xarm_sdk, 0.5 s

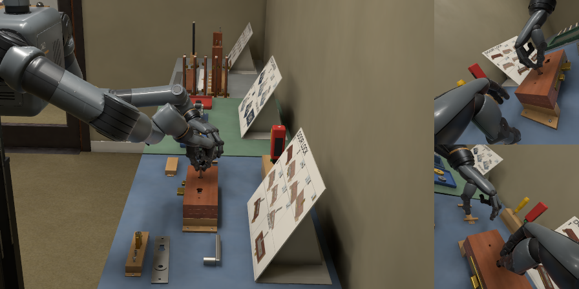R 529 134 117, 5 7 -100, 85 53 8, 0, tips 18 38 123, 24 52 124, 6 55 125, -14 43 56. L 547 292 90, 18 -31 -93, -76 56 -33, 64, tips 17 -6 124, 27 -87 125, 6 -87 124, -13 -40 67. Base. Camera 586 -1481 826, 0 93 -37, 100 1 3
right.set_servo_cartesian([528.8, 133.9, 116.8, 175.5, -1.6, 122.1])
right.set_gripper_position(0)
right.move_thumb(17.5, 38.5, 123.4)
right.move_index(24.0, 52.3, 123.9)
right.move_middle(5.6, 55.0, 124.7)
right.move_ring(-13.6, 42.9, 56.3)
left.set_servo_cartesian([547.3, 292.1, 89.5, -160.4, -8.0, -129.6])
left.set_gripper_position(569)
left.move_thumb(16.8, -6.2, 123.6)
left.move_index(27.2, -86.8, 124.7)
left.move_middle(5.6, -87.1, 124.3)
left.move_ring(-13.1, -40.3, 67.0)
base.move(0.0, 0.0, 0.0)

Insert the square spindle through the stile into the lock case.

right.set_servo_cartesian([528.2, 133.6, 107.7, 175.5, -1.6, 122.1])
right.move_thumb(16.8, 44.0, 121.8)
right.move_index(24.0, 51.1, 123.4)
right.move_middle(5.6, 49.9, 122.4)
right.move_ring(-13.5, 42.9, 56.2)
left.set_gripper_position(570)
left.move_thumb(16.9, -6.0, 123.6)
left.move_index(27.3, -86.7, 124.6)
left.move_middle(5.6, -87.5, 124.3)
left.move_ring(-13.1, -40.2, 67.0)
